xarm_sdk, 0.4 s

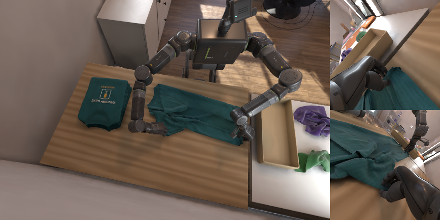R 539 -352 17, -3 11 -99, -21 97 11, 13, tips 15 32 124, 21 59 126, 4 60 125, -13 63 121, -28 62 109. L 577 164 21, 0 0 -100, -47 -88 0, 11, tips 15 -34 125, 21 -60 126, 4 -60 125, -12 -60 122, -27 -64 109. Base. Camera 861 -297 1070, -40 -2 -92, -3 100 -1
right.set_servo_cartesian([538.8, -351.8, 16.8, 173.5, -0.1, -167.9])
right.set_gripper_position(113)
right.move_thumb(14.8, 31.7, 124.3)
right.move_index(21.2, 58.5, 125.7)
right.move_middle(4.2, 60.4, 125.3)
right.move_ring(-12.8, 62.7, 121.2)
right.move_little(-27.6, 61.7, 109.2)
left.set_servo_cartesian([576.7, 163.7, 20.7, -179.8, 0.0, -28.0])
left.set_gripper_position(100)
left.move_thumb(15.1, -33.6, 124.8)
left.move_index(20.7, -59.5, 125.6)
left.move_middle(3.9, -60.2, 125.3)
left.move_ring(-12.0, -60.0, 121.9)
left.move_little(-27.1, -63.5, 108.9)
base.move(0.0, 0.0, 0.0)

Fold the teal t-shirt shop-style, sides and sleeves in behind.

right.set_servo_cartesian([538.0, -348.5, 16.3, 172.2, 0.1, -168.0])
right.set_gripper_position(0)
right.move_thumb(14.9, 38.1, 124.3)
right.move_index(21.2, 48.6, 124.9)
right.move_middle(4.2, 52.3, 125.4)
right.move_ring(-12.8, 56.2, 121.3)
right.move_little(-27.6, 53.6, 109.2)
left.set_servo_cartesian([574.3, 160.1, 20.4, -179.8, 0.0, -28.0])
left.set_gripper_position(0)
left.move_thumb(15.0, -42.4, 124.5)
left.move_index(20.8, -50.0, 125.3)
left.move_middle(3.9, -52.3, 125.5)
left.move_ring(-12.1, -50.8, 122.0)
left.move_little(-27.1, -56.9, 108.9)
base.move(-0.1, 0.0, 0.0)
